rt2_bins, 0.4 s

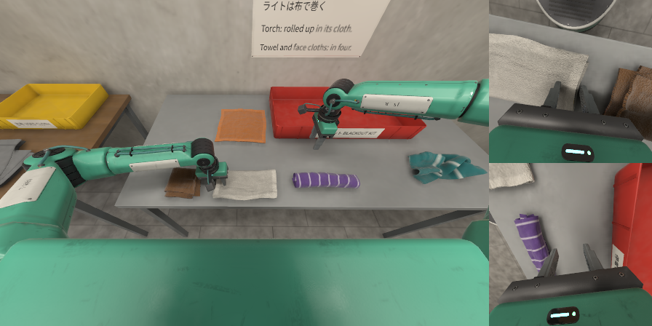R 580 -287 130, -1 0 -100, 100 0 -1, 50. L 450 109 15, 1 -11 -99, 0 99 -11, 39. Base. Head 0 55. Camera 127 -1 626, 57 0 -82, 0 -100 0

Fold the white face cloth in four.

0 128 128 128 128 128 128 138 128 128 128 128 128 128 179 128 128 128 128 128
